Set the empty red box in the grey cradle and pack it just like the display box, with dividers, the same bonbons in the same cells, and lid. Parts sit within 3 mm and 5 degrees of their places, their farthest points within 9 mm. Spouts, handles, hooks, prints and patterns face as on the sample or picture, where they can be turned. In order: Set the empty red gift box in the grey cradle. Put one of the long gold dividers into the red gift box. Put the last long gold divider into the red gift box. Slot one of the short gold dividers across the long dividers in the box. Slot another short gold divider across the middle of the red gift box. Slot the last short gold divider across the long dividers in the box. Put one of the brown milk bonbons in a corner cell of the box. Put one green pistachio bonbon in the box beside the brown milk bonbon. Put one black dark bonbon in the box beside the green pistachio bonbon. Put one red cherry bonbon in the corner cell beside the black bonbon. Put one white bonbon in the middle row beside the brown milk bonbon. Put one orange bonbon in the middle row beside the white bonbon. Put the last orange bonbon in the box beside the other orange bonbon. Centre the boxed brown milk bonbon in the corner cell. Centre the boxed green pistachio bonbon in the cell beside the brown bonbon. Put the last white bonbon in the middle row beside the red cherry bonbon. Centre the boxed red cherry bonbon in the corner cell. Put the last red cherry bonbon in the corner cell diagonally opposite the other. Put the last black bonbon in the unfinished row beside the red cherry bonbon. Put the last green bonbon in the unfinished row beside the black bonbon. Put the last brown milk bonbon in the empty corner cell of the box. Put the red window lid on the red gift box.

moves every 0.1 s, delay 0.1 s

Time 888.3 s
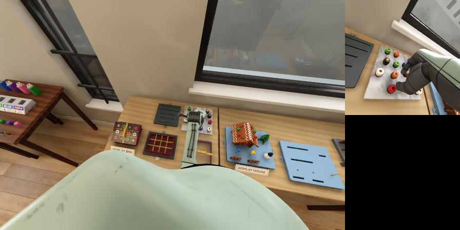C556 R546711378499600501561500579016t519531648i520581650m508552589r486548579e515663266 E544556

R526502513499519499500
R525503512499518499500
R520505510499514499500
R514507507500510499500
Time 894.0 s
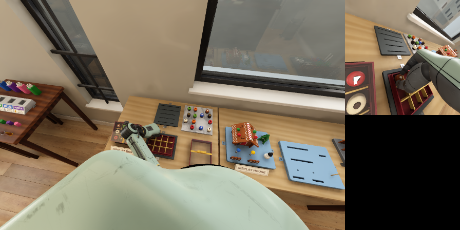C556 R467718351499600500582500557010t521536649i521576651m508553580r486550572e495664260 E544556

hold
hold
Rt500503499i500497499
Rt500500499i499500500
Rt500499500i500501500
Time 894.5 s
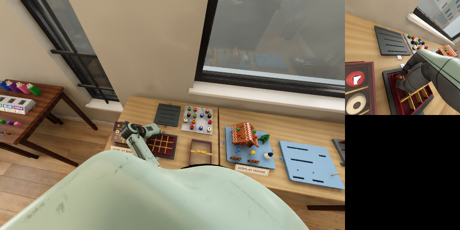C556 R467718351499600500582500557010t520536649i521576651m508553580r486550572e495664260 E544556

Rt500499500i500501500
Rt500499500
Rt500499500i500502500
Rt500496500i499505499
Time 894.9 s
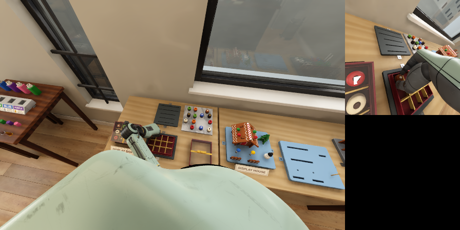C556 R467718351499600500582500557012t520534649i521577651m508553580r486550572e495664260 E544556

Rm500500503r500499504
Rr500499506
Rt499500500i500501500r500499506
R501495500i500499500m500500503r500499504
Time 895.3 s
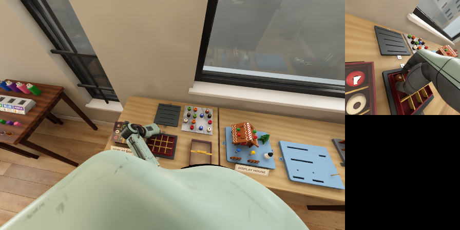C556 R467718351499600500582500557018t520530649i520582650m508553583r486549576e495664260 E544556

R501485501i500499500
R511482506m500500503
R527486515m500500503r500500501
R539491521
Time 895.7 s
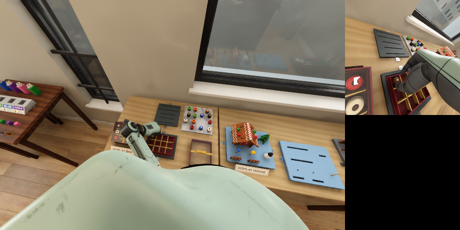C556 R471712353499600500582500557017t519531649i520582650m508553586r486548579e496664261 E544556

R543495524m500500502
R544498525m500500502
R543498524
R543499524
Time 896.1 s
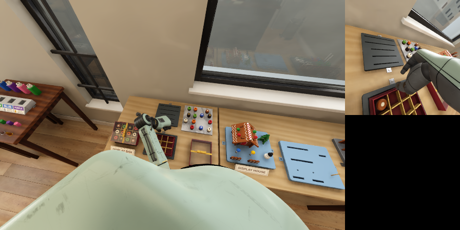C556 R492710365499600499582501557017t519531649i520582650m508553589r486548580e500664264 E544556

R544500524
R544500525501500499500
R543500525
R543500525
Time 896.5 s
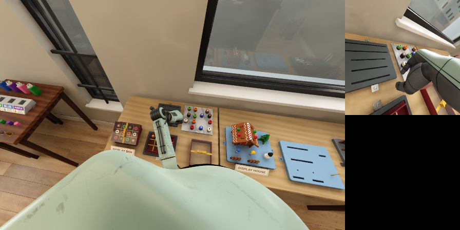C556 R511710375499600499582501557017t519531649i520582650m508553589r486548580e504662270 E544556

R543500525
R544500525
R544501525
R543502525
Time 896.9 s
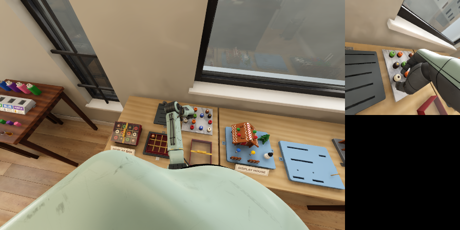C556 R528710385499600500582501557017t519531649i520582650m508553589r486548580e509659279 E544556

R542503524
R534506520
R521509513
R510508506
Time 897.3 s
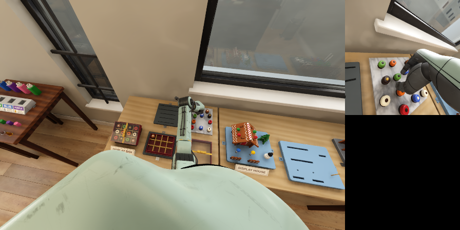C557 R544713394499600499582501557017t519531649i520582650m508553589r486548580e514655287 E544556

R503504502
R500501500
R499500500500500499500
hold
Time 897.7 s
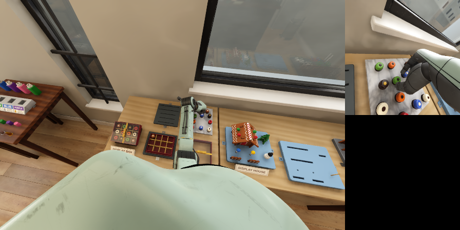C556 R546714395500600500582500557017t519531649i520582650m508553589r486548580e514655288 E544556

hold
R500505500
R500510500
R501511500
